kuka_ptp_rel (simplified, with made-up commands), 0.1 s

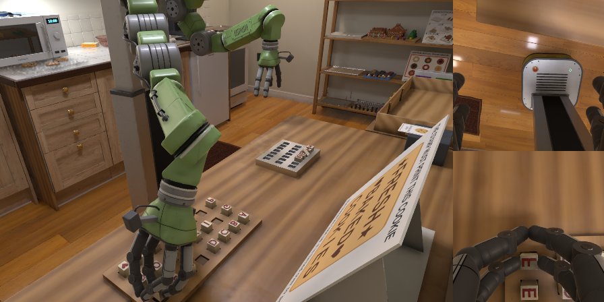R joints 43 45 17 25 131 85 -54, 490 -716 50, -7 -46 -88, -99 16 0, 0, tips 18 -6 146, 18 7 146, -18 17 146, -18 -16 146. L joints -3 -59 89 85 114 155 -152, 344 180 127, 0 0 -100, 0 -100 0, 126, tips 18 74 147, 18 -74 147, -18 -74 147, -18 74 147. Torso joints 770. Base. Camera 773 -978 486, -42 78 -46, 89 46 -2

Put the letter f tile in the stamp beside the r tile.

R: PTP_REL {A1 0.00, A2 -0.31, A3 0.76, A4 0.22, A5 -0.22, A6 0.78, A7 -0.60}
R: GRIP(0.5)
